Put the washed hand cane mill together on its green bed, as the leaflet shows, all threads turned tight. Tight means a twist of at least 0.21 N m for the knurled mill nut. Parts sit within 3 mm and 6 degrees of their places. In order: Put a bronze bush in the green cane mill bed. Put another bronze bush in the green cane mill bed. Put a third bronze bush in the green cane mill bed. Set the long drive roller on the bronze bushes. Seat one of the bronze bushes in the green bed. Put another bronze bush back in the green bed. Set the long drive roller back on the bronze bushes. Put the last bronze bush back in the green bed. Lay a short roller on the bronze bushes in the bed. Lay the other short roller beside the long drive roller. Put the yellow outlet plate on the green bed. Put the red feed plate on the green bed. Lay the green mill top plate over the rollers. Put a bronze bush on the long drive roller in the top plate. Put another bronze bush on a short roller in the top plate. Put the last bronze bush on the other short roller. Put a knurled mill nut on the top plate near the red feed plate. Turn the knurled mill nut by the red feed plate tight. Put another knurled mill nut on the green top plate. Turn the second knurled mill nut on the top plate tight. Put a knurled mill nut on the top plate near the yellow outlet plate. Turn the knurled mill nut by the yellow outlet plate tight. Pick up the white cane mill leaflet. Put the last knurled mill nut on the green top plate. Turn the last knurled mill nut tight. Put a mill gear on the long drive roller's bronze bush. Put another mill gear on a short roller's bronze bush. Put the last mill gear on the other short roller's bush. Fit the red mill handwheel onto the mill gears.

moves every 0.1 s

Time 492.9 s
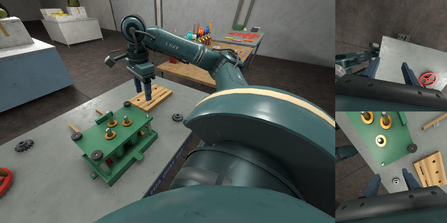C541 R477570351499600500438500579060e546543352 L390560189499600500417500556060e412538124 E446541

R500500500 B497513500
B497515500
B496517500
B496519500
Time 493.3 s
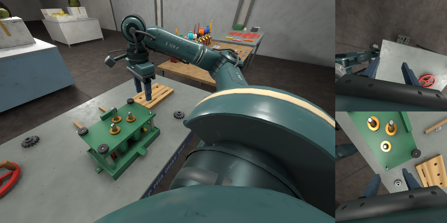C541 R477570351499600500438500579060e546543351 L390560189499600500417500556060e411538124 E446541

B496521500
B495524500
B495525501
B494526501
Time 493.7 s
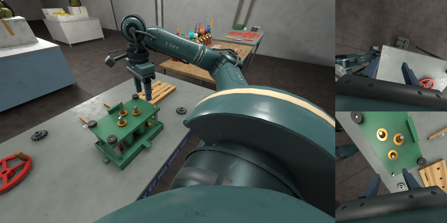C541 R477570351499600500438500579060e546543351 L390560189499600500417500556060e411538123 E446541

B494528500
B494530500
B494531500
B493533500
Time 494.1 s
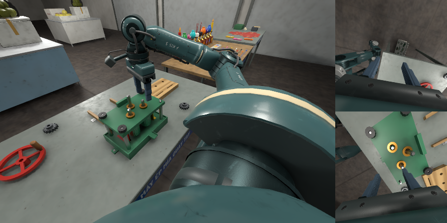C541 R477570351499600500438500579060e547543352 L390560189499600500417500556060e412538125 E446541

B493534500
B492535500
B492536500
B492537500
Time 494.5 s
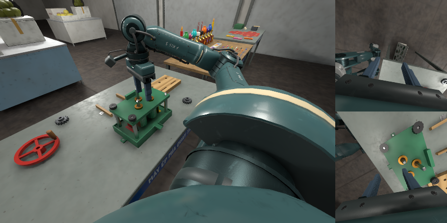C541 R477570351499600500438500579060e546543350 L390560189499600500417500556060e411538123 E446541

B492538501
B492539501
B492540500
B492540500
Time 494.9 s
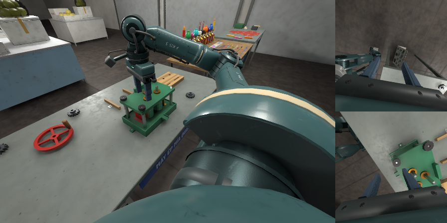C541 R477570351499600500438500579060e546543350 L390560189499600500417500556060e411538123 E446541

B492540500
B491540500
B491541500
B491540501
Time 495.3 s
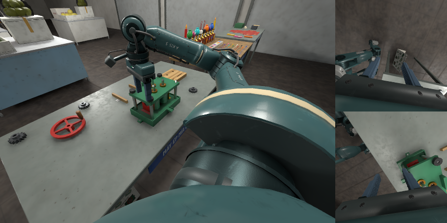C541 R477570351499600500438500579060e546543350 L390560189499600500417500556060e411538123 E446541

B492541501
B492540500
B492540500
B491539500
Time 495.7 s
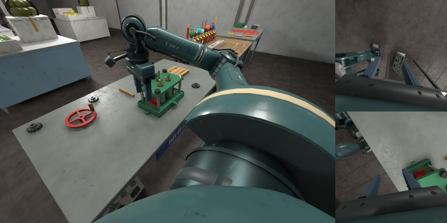C541 R477570351499600500438500579060e546543350 L390560189499600500417500556060e411538123 E446541

B492539500
B492538500
B492537501
B492536501
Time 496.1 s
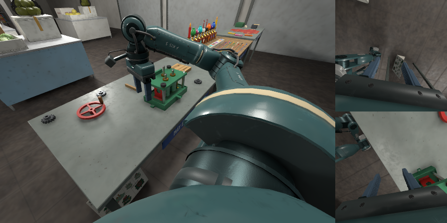C541 R477570351499600500438500579060e547543352 L390560189499600500417500556060e412538125 E446541

B493535500
B493534500
B493533500
B493531500
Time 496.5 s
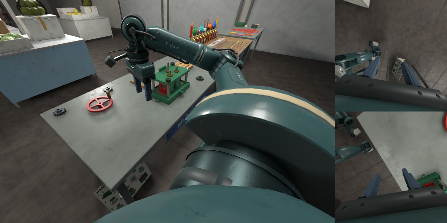C541 R477570351499600500438500579060e547543352 L390560189499600500417500556060e412538125 E446541

B494530500
B494529500
B495527500
B495525500
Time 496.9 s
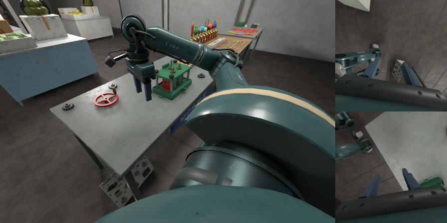C541 R477570352499600500438500579060e546543351 L390561189499600500417500556060e411538123 E446541

B495523500
B495521501
B496519501
B496517500
